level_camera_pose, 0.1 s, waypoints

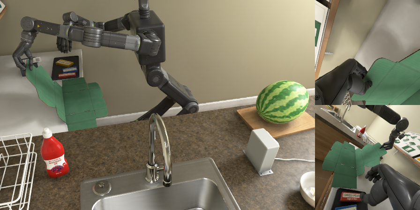R -562 724 1579, -3 97 -26, -10 -26 -96, 45, tips 15 17 124, 21 76 125, 4 76 125, -13 77 122, -27 79 110. L -648 657 1204, 31 90 -30, 94 -25 22, 0, tips 15 -38 123, 21 -49 125, 3 -49 125, -14 -50 122, -28 -49 109. Base. Camera 1740, 1 59 81, 100 -2 0
R360681645497597474490474404045t500500500i500500500m500500500r500500500l500500500 L338664551531590470594475522000t500500500i500500500m500500500r500500500l500500500 B500500500

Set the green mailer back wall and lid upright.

L337661551530590470594476523000t504469485i497522487m501508495r501504498
